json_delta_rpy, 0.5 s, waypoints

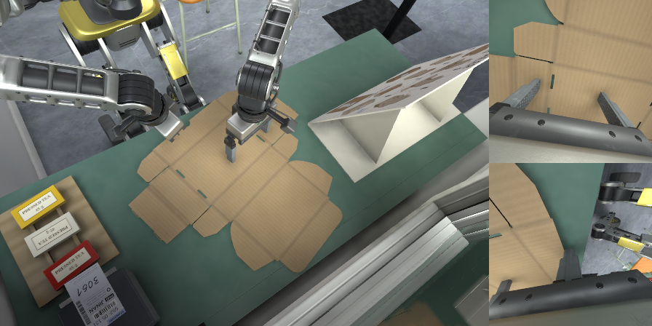R 411 -79 15, -11 29 -95, -97 -22 5, 0. L 542 57 15, 8 1 -100, 19 -98 0, 110. Base. Camera 788 -217 663, -29 32 -90, 58 81 11

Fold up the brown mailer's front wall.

{"right": {"position": {"x": 9.9, "y": 1.6, "z": 15.2}, "rotation": {"roll": 2.1, "pitch": -8.1, "yaw": -2.8}}, "left": {"position": {"x": -3.1, "y": -0.8, "z": -16.2}, "rotation": {"roll": 0.0, "pitch": 1.1, "yaw": -0.7}}, "base": {"forward": 0.2, "left": 0.0, "turn_left": 0.0}}
